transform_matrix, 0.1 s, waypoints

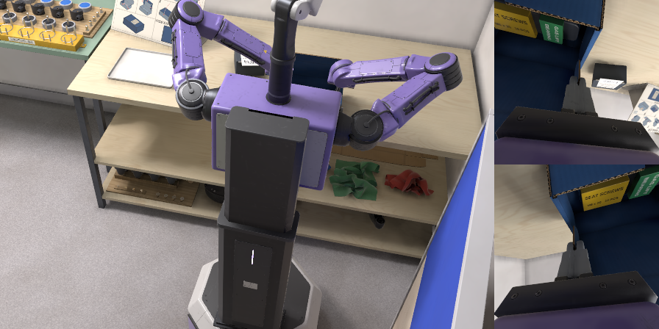R 540 -160 889, 72 1 -69, 1 100 3, 3. L 533 64 890, 72 4 -69, -8 100 -2, 2. Base. Camera -1131 -154 2081, 69 13 -71, 23 -97 4
right matrix: -0.689 0.009 0.725 0.540 0.029 0.999 0.014 -0.160 -0.724 0.031 -0.689 0.889; gripper: 0.003
left matrix: -0.690 -0.075 0.720 0.533 -0.068 0.997 0.039 0.064 -0.721 -0.022 -0.693 0.890; gripper: 0.002
base: 0.000 0.000 0.000

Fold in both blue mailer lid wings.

right matrix: -0.697 -0.003 0.717 0.516 0.012 1.000 0.017 -0.164 -0.717 0.020 -0.697 0.910; gripper: 0.014
left matrix: -0.691 -0.073 0.719 0.533 -0.068 0.997 0.036 0.064 -0.719 -0.024 -0.694 0.889; gripper: 0.000
